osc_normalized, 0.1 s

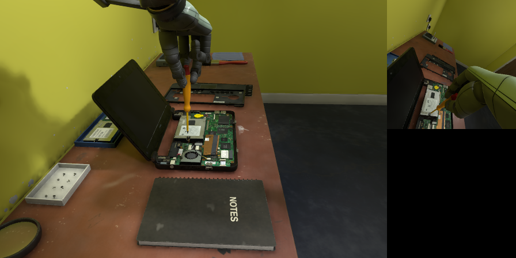R 269 476 170, 7 -3 -100, 94 -33 7, 4, tips 20 45 148, 31 66 150, 8 69 149, -14 52 67. Camera -289 379 359, 86 13 -49, 13 -99 -4

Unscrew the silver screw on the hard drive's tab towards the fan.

[0.005, 0.002, -0.001, -0.001, -0.003, -0.191, 1.00, 0.000, 0.000, 0.000, 0.000, 0.000, 0.000, 0.000, 0.000, 0.000, 0.000, 0.000, 0.000]
